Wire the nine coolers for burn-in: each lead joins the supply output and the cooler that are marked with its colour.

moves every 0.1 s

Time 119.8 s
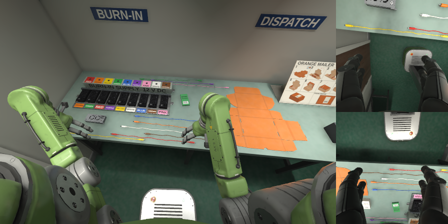C555 R536649314500600500400500502126t518426647i518574647m482574647r482426647e549614243 L387649321500600500600500497126t518574647i518426647m482426647r482574647e433611265

R501500499 L501499499
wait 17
R502499500501500499500 L499499499500501501500t500499500i500501500m500501500r500499500
R511500505503500496500t500506500i500494500m500494500r500506500 L495500501499507506500t500494500i500506500m500506500r500494500
R523501511505500492500t500512500i500489500m500489500r500511500 L489500503497514513500t500488500i500512500m500512500r500488500
R538500519508500486500t500511500i500489500m500489500r500511500 L478497505494521521500t500489500i500512500m500512500r500488500
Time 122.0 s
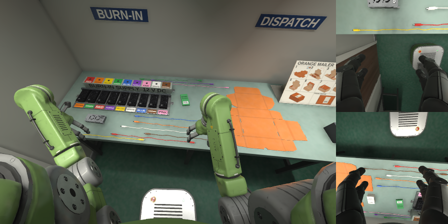C555 R543649318509599505400509503115t518435647i518565647m482565647r482435647e549615244 L382649322486599497598513483114t518565647i518435647m482435647r482565647e434612266

R549498524511500481500t500509499i500489499m500489499r500511499 L467491506491527527500t500491500i500511500m500511500r500489500
R553494527512500479500t500506500i500489500m500489500r500511500e500509502 L462483508489529530500t500494500i500511500m500511500r500489500e506515504
R553489527512500478500t500505500i500489500m500489500r500511500 L461475510488528532500t500495500i500511500m500511500r500489500
R552483525513499477500t500505500i500488500m500488500r500512500 L462466512487527533500t500495500i500511500m500511500r500489500
R550478524513499476500t500507500i500489498m500489498r500511498 L466459515486526533500t500493500i500511498m500511498r500489498
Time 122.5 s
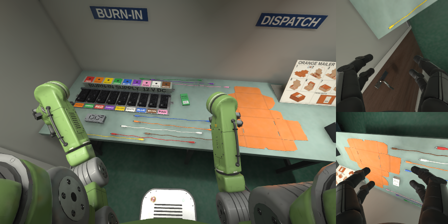C555 R572642332546585526411545508088t518445647i518549647m482549647r482451647e549620246 L360635328433575498556548433088t518555647i518451647m482451647r482549647e437617267

R548474523513499476500t500508500i500489494m500489494r500511494 L471453519484525533500t500492499i500511493m500511493r500489493
R546469522513499476500t500508500i500488488m500488488r500512488 L477449522483524533500t500492499i500512488m500512488r500488488
R544464521512499475500t500509499i500487486m500487486r500513486e500506502 L485446524483522534500t500491498i500512486m500512486r500488486e506504497
R541460520512498475500t500509494i500489489m500489489r500511489e500500501 L492444526483521535500t500491495i500511490m500511490r500489490e506503496
R536456519512497474500t500509491i500490494m500490494r500510494 L500443527482520534500t500491492i500511495m500511495r500489495
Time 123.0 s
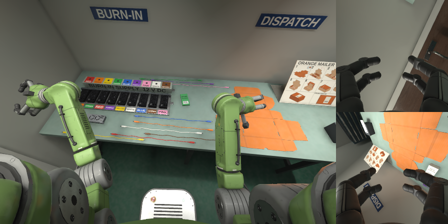C555 R597623345576550542439577519055t518459643i518530631m482530631r482470631e549624248 L350606342405525517493536407055t518541643i518470632m482470632r482530632e440620267

R531452517512497473500t500509488i500490498m500490498r500510498 L508445528482518533500t500490488i500510498m500510498r500490498
R525448516511496473500t500511489i500489500m500489500r500511500 L516447529483516534500t500489489
R520445515511495472500t500510492i500495500m500495500r500505500 L522449530482515534500t500491493i500505500m500505500r500495500
R513444514510494471500t500508496i500496500m500496500r500504500 L529453529482514534500t500492497i500505500m500505500r500495500
R506442513509493470500t500508499i500498500m500498500r500502500 L535456529483513534500t500493499
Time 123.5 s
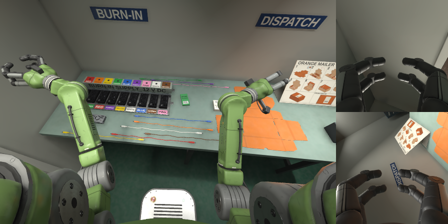C555 R608593354584499554481593531030t518473630i518520631m482520631r482480631e550628251 L361577359413477544458486410031t518526631i518480631m482480631r482520631e442622266

R497442512509493469500t500506500 L540460528484512534500t500493500
R489443512508492468500t500505500 L544465527484511534500
R479446513505490467500t500505500 L549472527484510534500t500496500
R471450513504489465500t500503499i500495498m500495498r500505498 L553477526484510535500t500500499i500503499m500503499r500497499
R463457514502488464500t500501500i500499500m500499500r500501500 L555483523485509536500t500496497i500508496m500508496r500492496
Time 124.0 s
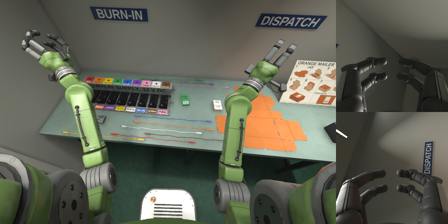C555 R597563362557448564531585542019t518481630i518516630m482516630r482484630e551631255 L388560375448449569469436430021t518520631i518483630m482483630r482517630e443624265

R456466515499487464500t500501500i500501500m500501500r500499500 L557489522486509536500t500499500i500501500m500501500r500499500
R449478516496486464500i500502501m500502501r500498501 L559497520486509536500t500498501i500498501m500498501r500502501
R446490516493486464500 L560503517487508536500t500500501
R445503516490486465500 L560510515488508537500
R447514516488486465500 L559515513488509537500
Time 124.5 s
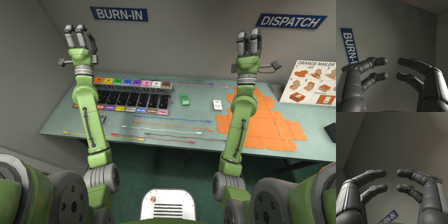C555 R571556371506437577565561545020t518482630i518518631m482518631r482482631e554641262 L419561385490448585508414449020t518518630i518483630m482483630r482517630e444629266

R450525513487487466500 L557522509488509537500
R456534510485488468500 L554528505489509538500
R463544507483489470500 L551534501490509539500
R471550505482490471500 L547540498490510539500
R479555503481492473500 L542546496489511538500
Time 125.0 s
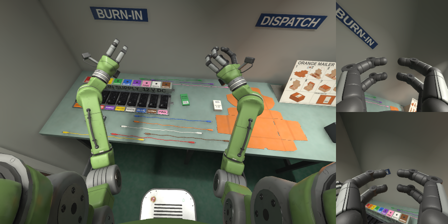C555 R547581378458476588583528547020t518482630i518518631m482518631r482482631e555642264 L451581388536480591563433460020t518518630i518483630m482482630r482518630e445632266

R485557500480493474500 L537550493490511538500
R493559496479494475500 L530554489490512539500
R500558493479495475500 L524555485490513540500
R506556489479496476500 L515556481490514539500
R511553486480498478500 L508555479490514537500
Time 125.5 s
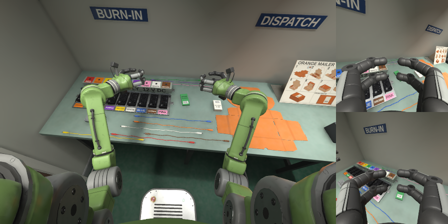C555 R545614375452531582587507548020t518482630i518518631m482518631r482482631e556640264 L465613381553530580585481451020t518518630i518482630m482482630r482518630e446631265

R512543486483499482500 L502546480491511530500e501500501
R511529489488499487500 L499532485493508522500e501501502
R506515493493499493500 L499516492496505512500e500499503
L500504497e500498502
Le500499501
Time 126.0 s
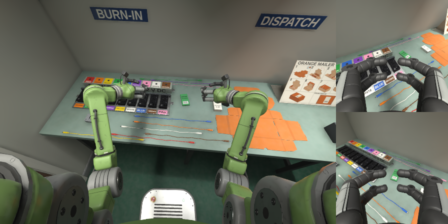C555 R549626371458550576587500549020t518482630i518518631m482518631r482482631e556640264 L465626375550550571582500443020t518518630i518482630m482482630r482518630e446632264

hold
hold
R500499499
R500499499
R500498498 L500498498
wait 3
R500502499 L500502499
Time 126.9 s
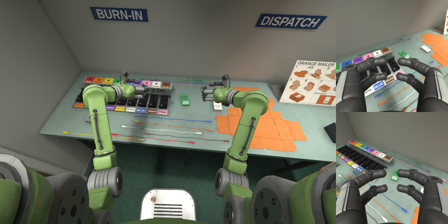C555 R549626371458550576587500549020t518482630i518518631m482518631r482482631e556640264 L465625375550550571582500443020t518518630i518482630m482482630r482518630e446632264

R500507499e500507500 L500507499e500509502
R500515499e500516501 L500515499e500518503
R500522499e500522500 L500522499e500522501
R500526499e499523498 L500526499e500523499
R500526499e499523498 L500526499e500523499
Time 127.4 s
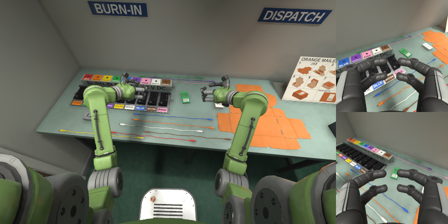C555 R549627371458550576587500549020t518482630i518518631m482518631r482482631e556640263 L465627375550550571582500443020t518518630i518482630m482482630r482518630e446633264

R500522499e500522500 L500522499e500522501
R500520499e500521501 L500520499e500521501
R500519499e500521501 L500519499e500520501
R500518499e500520502 L500518499e500520502
R500512499e501518504 L500513499e499518504
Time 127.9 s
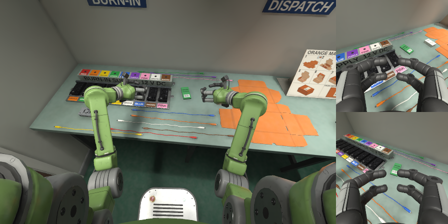C555 R549627371458550576587500549020t518482630i518518631m482518631r482482631e556640263 L465627375550550571582500443020t518518630i518482630m482482630r482518630e446633264

R499504499
hold
hold
hold
hold
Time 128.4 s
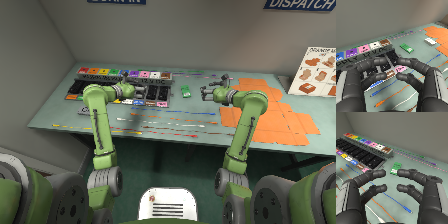C555 R549626371458550576587500549020t518482630i518518631m482518631r482482631e556640264 L465626375550550571582500443020t518518630i518482630m482482630r482518630e446632265

B500500498
B500500489
B500500475
R501500499 B500500469
B500500476
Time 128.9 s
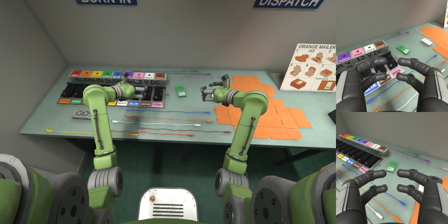C555 R549626371458550576587500549020t518482630i518518631m482518631r482482631e557640263 L465626375550550571582500443020t518518630i518482630m482482630r482518630e447632265

hold
hold
hold
hold
hold
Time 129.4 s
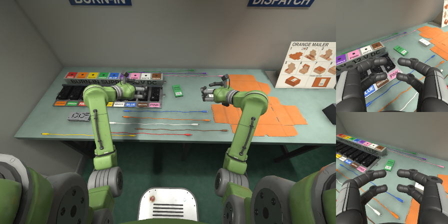C555 R549626371458550576587500549020t518482630i518518631m482518631r482482631e556640264 L465626375550550571582500443020t518518630i518482630m482482630r482518630e446632265

hold
R500503498498496497500t500499500i500501500m500501500r500499500 L498503498499503504500
R499508496496492492500 L495509496497507508500
R498515495494487487500 L492515495495511512500
R497519494492483484500i500501500m500501500 L490519494493514517500
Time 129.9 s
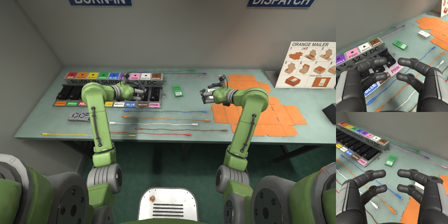C555 R549630370456559568581494559022t518481630i518519631m482519631r482481631e557638268 L463630374550558564576506435020t518518630i518482630m482482630r482518630e445631268

R498521493491481483500 L489520494492516519500
R498521492490481482500 L489521493492516519500
R498521491490481482500 L489522492492516518500
R497521491490481482500 L489521491492516518500
R498522491490481482500 L489521491492516519500
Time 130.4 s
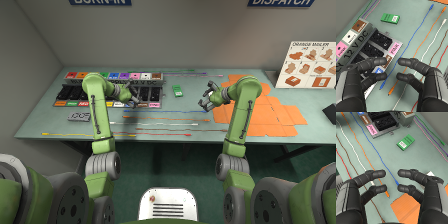C555 R548643364460583539551484585022t518481630i518519631m482519631r482481631e557633277 L457643369541582539548517414020t518518630i518482630m482482630r482518630e444626277

R498522491491481482500 L489522492492516519500
R498522490491482482500 L489523492492515519500
R499522490490482482500 L489523491493515519500
R499523490490481482500 L488523491493516519500
R499524490491481483500 L487525491492516518500
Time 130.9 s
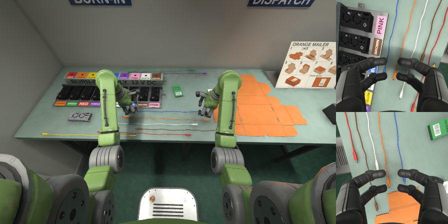C555 R548655359479597514516489598022t518481630i518519631m482519631r482481631e553629282 L450655365520596519517516403020t518518630i518482630m482482630r482518630e446624282

R502531491492484484500 L487531492493513516500
R505538492493486487500 L485538493495510513500
R509534495496492492500 L486534496498506507500
R512525499 L487524498
R510515500 L491513499500500501500
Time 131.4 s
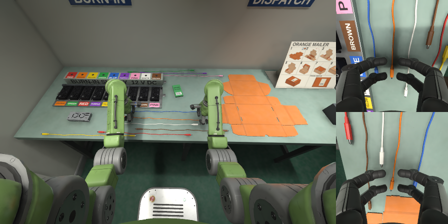C555 R552674356500600499491501600022t518481630i518519631m482519631r482481631e550634282 L441674362501600508495508400020t518518630i518482630m482482630r482518630e447629282

R506507499 L495507499
R503503499 L497503499
hold
hold
hold
R500501500 L501501500
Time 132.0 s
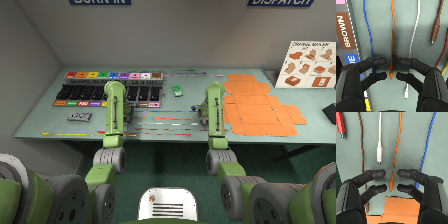C555 R553676356500600500491500600022t518481630i518519631m482519631r482481631e551635282 L440676362500600508495508400020t518518630i518482630m482482630r482518630e447630282

R500504501500499501500 L501503501501500500500
R500507500 L501506501
R500509499 L501509500
R500508499 L500509499
R500506499 L500506499
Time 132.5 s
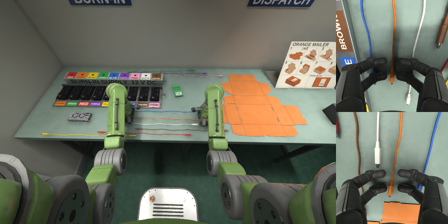C555 R553680357499600500490500600022t518481630i518519631m482519631r482481631e551636282 L440680363500600508495508400020t518518630i518482630m482482630r482518630e447631282

R500503499 L500503499
hold
Lt500500501r500501501
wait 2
Rr500499501
Rt500503500i500497500m500498500r500502500 Lt500497500i500503500m500503500r500498500
Rt500505500i500495500m500495500r500504500 Lt500495500i500505500m500505500r500496500
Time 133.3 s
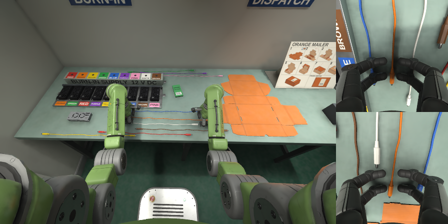C555 R553680357499600500490500600021t518481630i518519630m482519630r482481630e551636282 L440680363500600508495508400019t518517630i518483630m482483630r482517630e447631282

Lr500495500
Rt500503500i500495500m500496500r500504500 Lt500496500i500505500m500505500
Rt500503501i500495501m500496501r500504501 Li500505500m500505500r500496501
Rm500496501r500504501 Lt500497501i500505500m500505500r500496501
Rt500503501i500495501m500496501r500504501 Lt500497501i500505500m500499500r500500501
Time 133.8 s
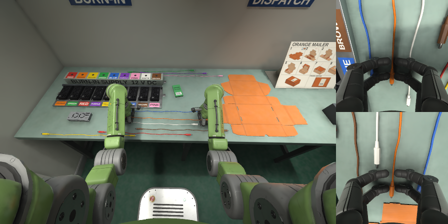C555 R553680357499600500490500600008t518488631i518512631m482513630r482487630e551636282 L440680363500600508495508400006t518512630i518490631m482489631r482512631e447631282

Rt500504500i500495500m500495500r500502500 Lt500496500i500505500m500499499r500501500
Rt500504500i500495500m500501500r500499500 Lt500496500i500505500
Rt500504500i500494500m500501500 Lt500496500i500505500
Rt500504500i500494500 Lt500496500i500505500
Rt500504500 Lt500500499i500502499
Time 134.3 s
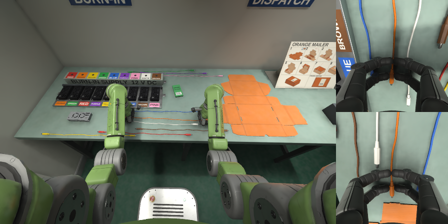C555 R553680357499600500490500600000t518492631i518507632m482512631r482487631e551636282 L440680363500600508495508400000t518508631i518494632m482488630r482513630e447631282

Rt500500499i500498499m500499500r500501500 Lt500493494i500512491m500512494r500488494
Rt500508494i500487491m500487493r500513493 L500502499t500486489i500522482m500522486r500478486
Rt500515488i500477482m500477485r500522485 Lt500481485i500528475m500527479r500473479
Rt500519484i500472475m500473478r500527478 Li500527476m500526480r500474480
Rt500518486i500473477m500474480r500526481 L500500499
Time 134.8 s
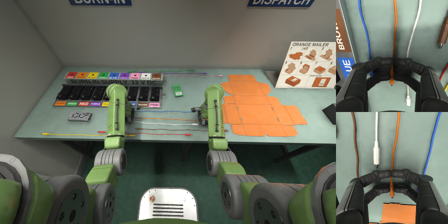C555 R553681357499600500490500600000t518493630i518505630m482509629r482489629e551636282 L440680363500600508495508400000t519508630i518495630m482490629r482510629e447631282

R500496498r500526481 L501495499m500525481
R499491498 L502490499
R498485499 L502485499
R498483499 L502483498
R498487499 L502488498
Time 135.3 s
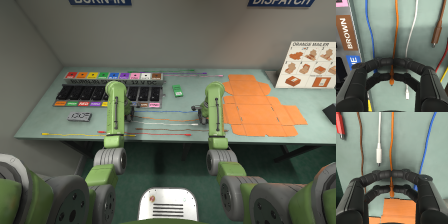C555 R553675357499600500490500600000t518494629i518505630m482509629r482489629e550635282 L441675362500600509495509400000t519508630i518495630m482490629r482510629e447630282

R499494499 L501494499
hold
hold
hold
hold
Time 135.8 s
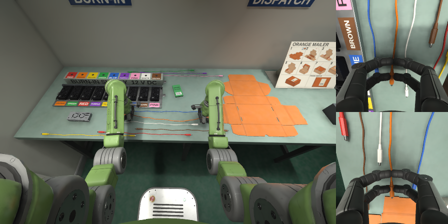C555 R552674357499600500490500600000t518494629i518505630m482509629r482489629e550634283 L441674362500600508495508400000t519508630i518495630m482490629r482510629e447629282

hold
hold
hold
R502491501502504503500 L503488499500499499500
R506481504504509507500 L506474500501497498500
R510470506506515511500 L512462502503491493500
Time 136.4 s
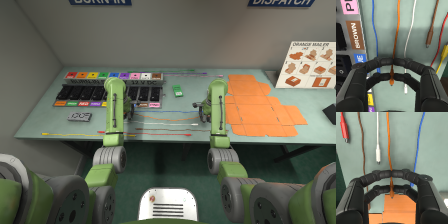C555 R553670358495600503497497600000t518494629i518505630m482509629r482489629e552633283 L442668363502600509497509400000t519508630i518495630m482490629r482510629e447627283

R513463508507519515500 L518456505505485486500
R514459508508521517500 L519457506507482483500
R514458509508521517500 L518460507508480482500
R514459509508521517500 L518461507508479481500
R514459509508521517500 L519462507507480480500e497498495
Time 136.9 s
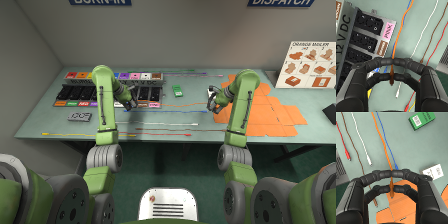C555 R560649364470592524537488592000t518494629i518505630m482509629r482489629e560627283 L453646367525593527535517408000t519508630i518495630m482490629r482510629e446620281

R515459508508521516500 L518463507507480480500
R515459508509521516500 L517463506508480481500
R515460507509522517500 L518463505508480481500
R515460506508522517500 L518463505508480481500
R515459507509521516500 L517463505508480481500
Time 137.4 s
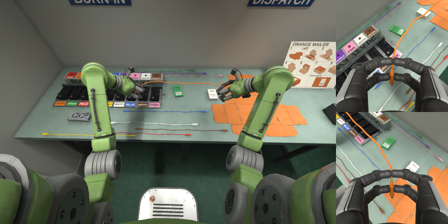C555 R567628369460577550571492570000t518494629i518505630m482509629r482489629e567625280 L462627371540577549569510428000t519508630i518495630m482490629r482510629e446621276

R514463506508519515500 L515467505507481483500
R508477503505512510500 L509479503505488489500
hold
R499499500
L499500499
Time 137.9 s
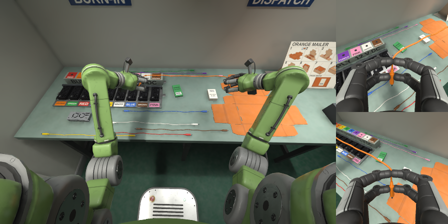C555 R572615372460564565586501552000t518494629i518505630m482509629r482489629e569624279 L468615374542564564584500446000t519508630i518495630m482490629r482510629e447622273

hold
hold
hold
L499500498
hold
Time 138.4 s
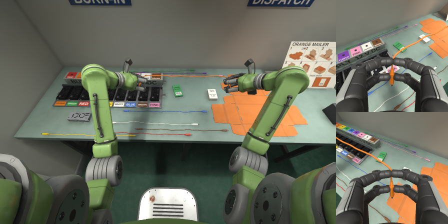C555 R572615372460564565585500552000t518494629i518505630m482509629r482489629e569624279 L468615374542564564584500445000t519508630i518495630m482490629r482510629e447622272

hold
hold
B500501500
R500499498 B502505500
B505512500
B507521500
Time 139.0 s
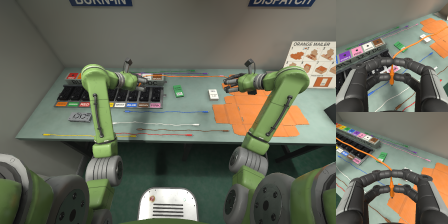C555 R571616372460564565585501552000t518494629i518505630m482509629r482489629e567624279 L467615374542564565584500445000t519508630i518495630m482490629r482510629e446622273

B510529500
B513535500
B515542500
B516548500
B518553500
